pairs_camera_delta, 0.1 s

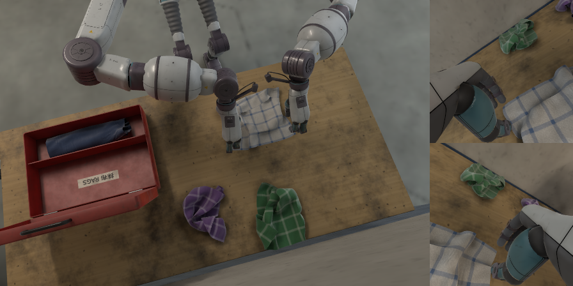R 66 -23 1214, 3 26 97, 4 96 -26, 37, tips 22 30 153, 30 87 155, 6 87 154. L 291 -86 1222, 3 27 96, -30 -92 27, 36, tips 21 -30 153, 30 -87 154, 6 -86 155. Base. Camera 2020, -4 -29 -96

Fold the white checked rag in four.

R: position x=+1 y=+0 z=+1 grip=-1 thumb thumb_x=+0 thumb_y=-1 thumb_z=+0 index index_x=+0 index_y=+0 index_z=+0 middle middle_x=+0 middle_y=+0 middle_z=+0 | L: position x=+0 y=+1 z=+2 rotation rx=-0.1 ry=+0.0 rz=+0.0 thumb thumb_x=+0 thumb_y=+0 thumb_z=+0 index index_x=+0 index_y=+0 index_z=+0 middle middle_x=+0 middle_y=+0 middle_z=+0 | base forward=+0 left=+0 turn_left=+0.0
